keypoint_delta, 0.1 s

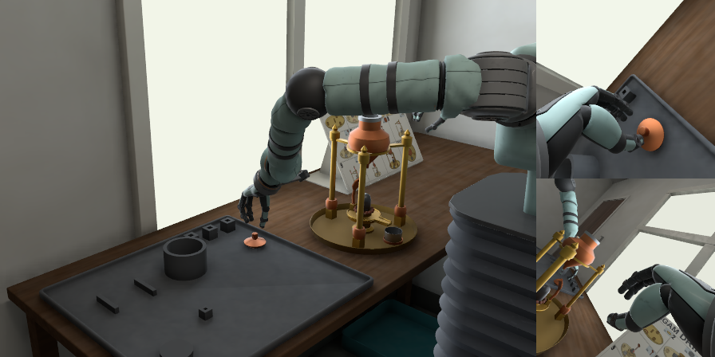R 424 456 1605, -67 72 -20, -72 -69 -7, 33, tips 13 17 104, 20 61 105, 5 62 105. L -29 625 1340, 0 100 0, 71 -1 -71, 32, tips 12 -17 104, 20 -61 105, 5 -62 105. Base. Camera 698, 0 36 93, 100 0 0

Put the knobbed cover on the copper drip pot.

R500500500503503500496497499t500500500i500500500 L498511500496501504502501496t500500500i500499500 B500500500
